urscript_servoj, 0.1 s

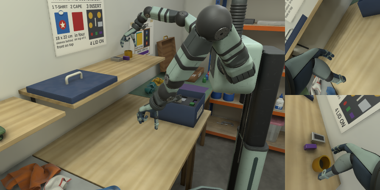R joints 128 38 37 42 46 -47 -85, 630 -435 423, -1 0 -100, 95 30 -1, 78, tips 12 -6 105, 20 85 105, 5 85 105, -9 34 56. L joints 150 43 -6 136 -1 13 -68, 400 241 220, 0 0 -100, -84 54 0, 66, tips 13 1 105, 20 -78 105, 5 -79 105, -8 -34 55. Torso joints 840. Base. Camera 293 1046 693, 15 -91 -39, -99 -16 0
servoj([2.2279, 0.6695, 0.6423, 0.7325, 0.8091, -0.8263, -1.4801]) # right
rq_move(9) # right
set_thumb([0.012, -0.006, 0.105]) # right
set_index([0.020, 0.085, 0.105]) # right
set_middle([0.005, 0.085, 0.105]) # right
set_ring([-0.009, 0.034, 0.056]) # right
servoj([2.6217, 0.7544, -0.1061, 2.3672, -0.0245, 0.2274, -1.1868]) # left
rq_move(45) # left
set_thumb([0.013, 0.001, 0.105]) # left
set_index([0.020, -0.078, 0.105]) # left
set_middle([0.005, -0.079, 0.105]) # left
set_ring([-0.008, -0.034, 0.055]) # left
set_torso([0.840])
set_base([0.000, 0.000, 0.0000])

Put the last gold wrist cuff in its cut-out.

servoj([2.2189, 0.6610, 0.6435, 0.7182, 0.7998, -0.8180, -1.4693]) # right
set_ring([-0.008, 0.034, 0.056]) # right
servoj([2.6254, 0.7553, -0.1086, 2.3712, -0.0244, 0.2288, -1.1881]) # left
rq_move(44) # left
set_thumb([0.013, 0.000, 0.105]) # left
set_ring([-0.008, -0.034, 0.056]) # left
set_base([0.000, 0.000, 0.0007])
